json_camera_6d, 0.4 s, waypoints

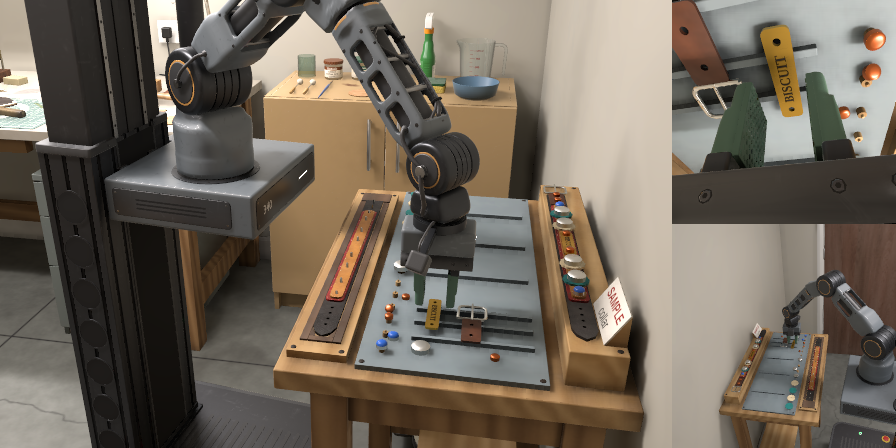R 137 95 981, 1 91 41, -98 -7 18, 31. Base. Camera 528, -1 -91 -41
{"arm": {"position": [0.137, 0.095, 0.981], "rotation": [-0.197, 0.402, -0.894, -0.980, -0.074, 0.183], "gripper": 0.031}, "base": [0.000, 0.000, 0.000]}

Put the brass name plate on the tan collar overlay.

{"arm": {"position": [0.137, 0.116, 0.991], "rotation": [-0.198, 0.403, -0.894, -0.980, -0.073, 0.184], "gripper": 0.031}, "base": [0.000, 0.000, 0.000]}
